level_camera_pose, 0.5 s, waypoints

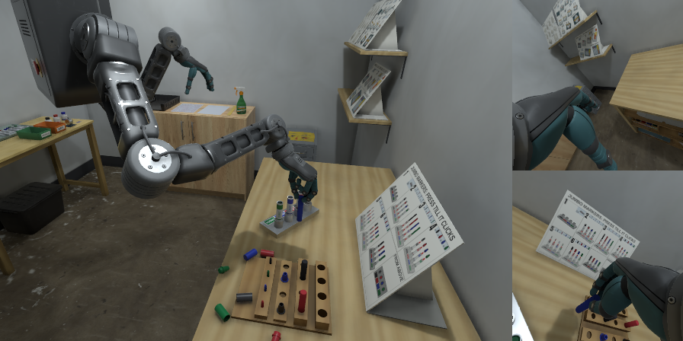R 144 456 751, 0 100 -1, 92 -1 -40, 8, tips 16 33 124, 24 56 125, 7 57 125, -10 42 56. L -230 249 1249, 0 100 0, -76 0 -65, 96, tips 15 12 123, 21 -106 124, 4 -106 125, -13 -107 122. Camera 669, 1 44 90, 100 -2 0
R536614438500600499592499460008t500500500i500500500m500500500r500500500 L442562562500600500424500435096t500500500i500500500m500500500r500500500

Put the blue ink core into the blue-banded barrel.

R533605465501600500599499517000t500511497i498495499m499494498 L442562562500600500424500434096
